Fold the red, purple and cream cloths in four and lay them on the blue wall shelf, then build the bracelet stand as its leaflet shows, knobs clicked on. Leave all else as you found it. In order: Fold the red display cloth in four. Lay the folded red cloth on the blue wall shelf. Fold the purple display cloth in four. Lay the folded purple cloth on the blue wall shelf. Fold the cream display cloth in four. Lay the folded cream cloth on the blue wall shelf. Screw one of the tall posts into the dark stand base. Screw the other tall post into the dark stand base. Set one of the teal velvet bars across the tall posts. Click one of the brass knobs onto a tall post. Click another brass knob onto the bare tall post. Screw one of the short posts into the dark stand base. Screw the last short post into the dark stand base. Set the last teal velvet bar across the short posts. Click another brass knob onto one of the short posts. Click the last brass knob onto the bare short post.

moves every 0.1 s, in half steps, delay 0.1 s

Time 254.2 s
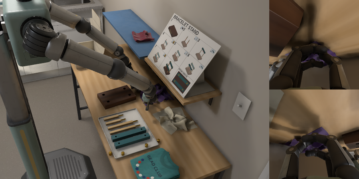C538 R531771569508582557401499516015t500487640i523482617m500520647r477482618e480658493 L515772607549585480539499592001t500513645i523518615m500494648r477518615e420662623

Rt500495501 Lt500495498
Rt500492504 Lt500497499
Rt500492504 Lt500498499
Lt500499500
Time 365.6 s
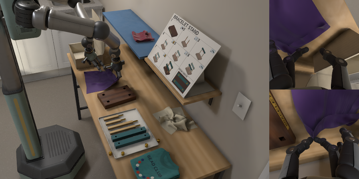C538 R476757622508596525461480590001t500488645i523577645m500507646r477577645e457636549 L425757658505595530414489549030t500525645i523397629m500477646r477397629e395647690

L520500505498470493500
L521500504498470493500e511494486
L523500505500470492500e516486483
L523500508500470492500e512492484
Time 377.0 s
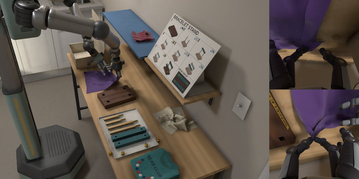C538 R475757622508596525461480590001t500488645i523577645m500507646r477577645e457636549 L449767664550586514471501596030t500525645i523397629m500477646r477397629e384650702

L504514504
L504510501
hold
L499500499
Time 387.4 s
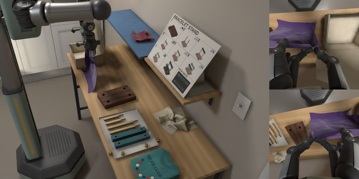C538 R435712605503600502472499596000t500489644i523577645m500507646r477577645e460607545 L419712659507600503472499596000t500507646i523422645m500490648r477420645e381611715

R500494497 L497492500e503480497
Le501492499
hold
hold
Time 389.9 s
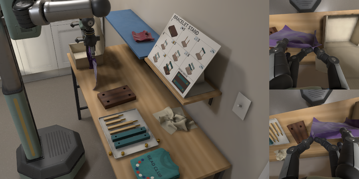C538 R435706605503600502472499596000t500489644i523577645m500507646r477577645e459603543 L418703659507600502472500596000t500507646i523422645m500490648r477420645e380603715

hold
hold
hold
hold
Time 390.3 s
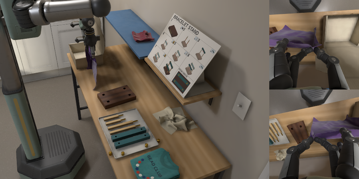C538 R435706605503600502472499596000t500489644i523577645m500507646r477577645e459603543 L418702659507600502472500596000t500507646i523422645m500490648r477420645e380603715

hold
hold
hold
hold
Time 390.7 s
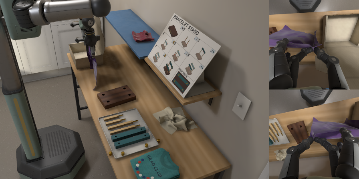C538 R435706605503600502472499596000t500489644i523577645m500507646r477577645e459603543 L418702659507600502472500596000t500507646i523422645m500490648r477420645e380603715

hold
hold
hold
hold
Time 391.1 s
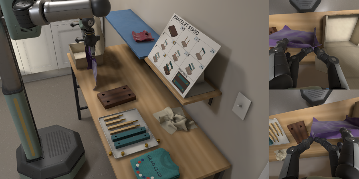C538 R435706605503600502472499596000t500489644i523577645m500507646r477577645e459603543 L418702659507600502472500596000t500507646i523422645m500490648r477420645e380603715

hold
hold
hold
hold
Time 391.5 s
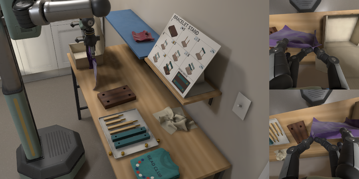C538 R435706605503600502472499596000t500489644i523577645m500507646r477577645e459603543 L418702659507600502472500596000t500507646i523422645m500490648r477420645e380603715

hold
hold
hold
hold
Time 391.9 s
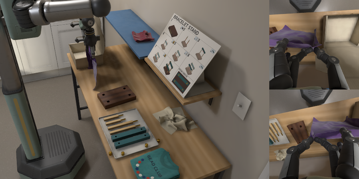C538 R435706605503600502472499596000t500489644i523577645m500507646r477577645e459603543 L418702659507600502472500596000t500507646i523422645m500490648r477420645e380603715

hold
hold
hold
hold
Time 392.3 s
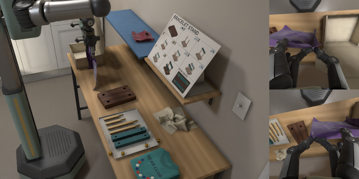C538 R435706605503600502472499596000t500489644i523577645m500507646r477577645e459603543 L418702659507600502472500596000t500507646i523422645m500490648r477420645e380603715

hold
hold
hold
hold
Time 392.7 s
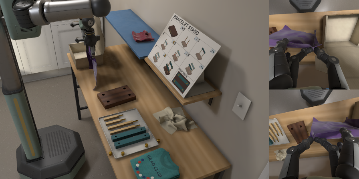C538 R435706605503600502472499596000t500489644i523577645m500507646r477577645e459603543 L418702659507600502472500596000t500507646i523422645m500490648r477420645e380603715

hold
hold
hold
hold
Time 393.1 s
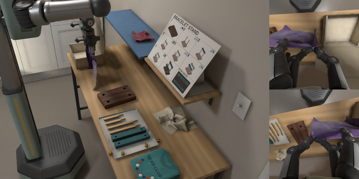C538 R435706605503600502472499596000t500489644i523577645m500507646r477577645e459603543 L418702659507600502472500596000t500507646i523422645m500490648r477420645e380603715

hold
L499498499
R496496496499500501500 L494496497501502501500e504490496
R494490495 L489492498502504504500e505476491
R488482492497498503500 L480486492500508506500e504470490
R481476491496496504500e494468503 L471482490500514508500e504476493
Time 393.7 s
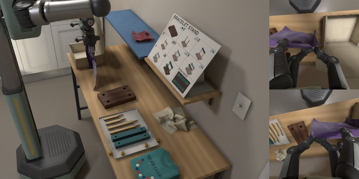C538 R435705605502600501472499596000t500489644i523577645m500507646r477577645e459602543 L417702659505600502473499596000t500507646i523422645m500490648r477420645e380600714

R473474488497496506500e492456506 L460480484500520511500e504480493
R466474484496496507500e493464502 L451480482500522514500
R458484480495496511500 L444488480499520516500
R454494479493496513500 L441496478499516516500
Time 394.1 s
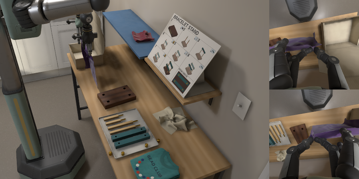C538 R429700603498600499469500595000t500489644i523577645m500508646r477577645e458595544 L410698656498600502486498599000t500507646i523422645m500490648r477420645e381595713

R450500475493496513500 L438500475496514516500
R445502473493496513500 L437502474496514516500
R444502472493496513500 L436502475496514516500
R447502475493496513500 L440502476498514514500e514504488
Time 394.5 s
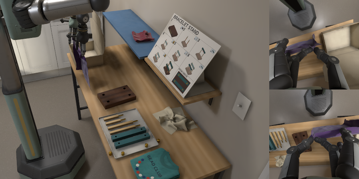C538 R419699599489599495466501594001t500490644i523577645m500508646r477577645e458596544 L397697650487599500497500600000t500507646i523422645m500490648r477420645e382596712

R454504479495496514500 L450504480498512514500e514504488
R463506481495496511500 L460506484496512513500
R471518484496498507500 L467518488498510511500
R477532487497498506500e503522508 L473532491499508507500
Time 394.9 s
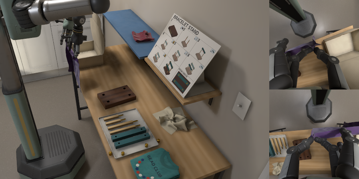C538 R409700594480598491463501593001t500490644i523577645m500508646r477577645e459599544 L387698646478597499506503600000t500507646i523422645m500489648r477420645e385597710

R481550488497496506500 L477550492499506504500
R483560489499496504500 L480562495499506504500
R487560490499496504500e504558504 L486562498499506504500
R493552493 L490552499499506504500
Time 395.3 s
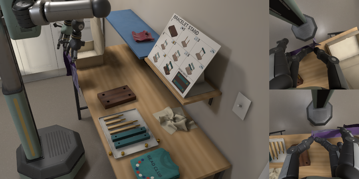C538 R405709593476597490461500592001t500490644i523577645m500508646r477577645e460606546 L382708644473596498510505599000t500507646i523422645m500489648r477420645e388606708

R496536493499498501500 L493536499
R497522494 L494522500501502501500
hold
L496504502
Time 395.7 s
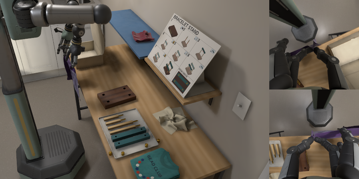C538 R404717592475596489460500592001t500490644i523577645m500508646r477577645e460614547 L381716643471596498512506599000t500507646i523422645m500489648r477420645e390612707

hold
hold
hold
hold
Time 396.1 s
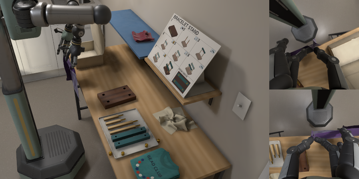C538 R403718592475596489460500592001t500490644i523577645m500508646r477577645e460614547 L381717643471596498512506599000t500507646i523422645m500489648r477420645e390613707

hold
hold
hold
hold
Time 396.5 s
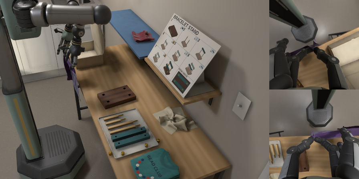C538 R403718592475596489460500592001t500490644i523577645m500508646r477577645e460614547 L381717643471596498512506599000t500507646i523422645m500489648r477420645e390613707

hold
hold
hold
hold
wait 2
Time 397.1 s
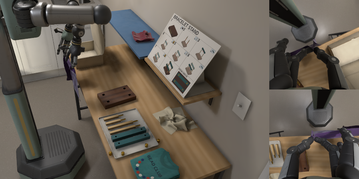C538 R404718592475596489460500592001t500490644i523577645m500508646r477577645e460614547 L381717643471596498512506599000t500507646i523422645m500489648r477420645e390613707

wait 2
R501502496
R503504497 L499502504
R507506498 L503506506
R514510502 L512512508501502499500
R523514505500500497500 L519518512503502497500
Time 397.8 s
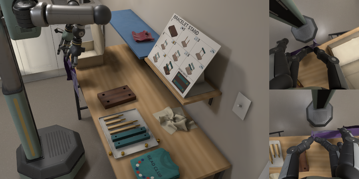C538 R404718592475596489460500592001t500490644i523577645m500508646r477577645e460615547 L382717644471596498512506599000t500507646i523422645m500489648r477420645e390613707

R530520509501500496500 L526522516503500497500e504502498
R536524512501500496500 L535526519503500497500
R540526513501500496500 L539528520503502494500
R541526514503500494500 L537530522503502494500
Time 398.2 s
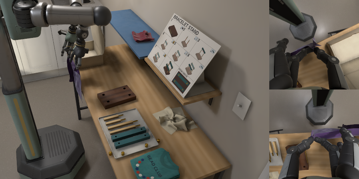C538 R410722595477597490460500592001t500490644i523577645m500508646r477577645e460616547 L388722647473596499512505599000t500507646i523422645m500489648r477420645e391614707

R541524514501500493500 L537528522504502496500
R541524514500500494500 L539528520504502496500
R541524511501498493500 L539526520504502493500
R543524513503498491500 L539526520504500490500
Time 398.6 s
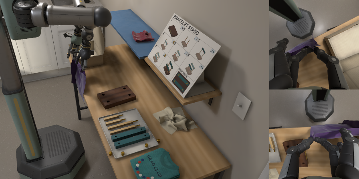C538 R419728599480598491460500592001t500490644i523577645m500508646r477577645e460618548 L397728651476597501513503599000t500507646i523422645m500489648r477420645e391616706

R541524514504500490500 L539524520505500489500
R541524514504500490500 L539524520508500488500
R541522514504500490500e499504513 L539524520508500488500e510506487
R543522513504500490500 L540524521505500489500e507502493
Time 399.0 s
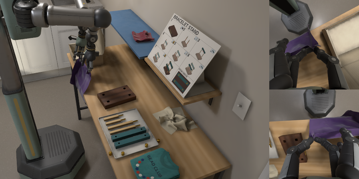C538 R428733603486599494460500592001t500490644i523577645m500508646r477577645e459620550 L406733655484599504513498599000t500507646i523422645m500489648r477420645e392619704

R543522513504500490500 L542522523505500489500e504504496
R541522514504500490500 L540520521507500487500
R536516512504498490500 L533516517507500490500
R526514508503498491500 L526514513505500491500
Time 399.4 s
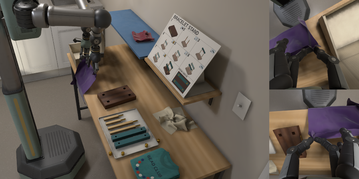C538 R438738607492600497460500592001t500490644i523577645m500508646r477577645e459621551 L416738659492599507512494599000t500507646i523422645m500489648r477420645e394620703

R520510505 L517508511
R513506501 L509506508503500497500
R507502498500500497500
hold
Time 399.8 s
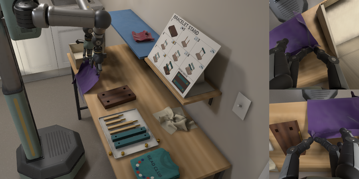C538 R442740609496600498460500592001t500490644i523577645m500508646r477577645e459623552 L420740661496599509511491599000t500507646i523422645m500489648r477420645e394621702

hold
hold
hold
hold
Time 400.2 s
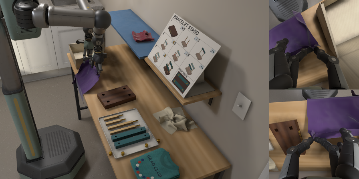C538 R442740609496600499460500592001t500490644i523577645m500508646r477577645e459623553 L421740661496599509511491599000t500507646i523422645m500489648r477420645e394621702

hold
hold
hold
hold
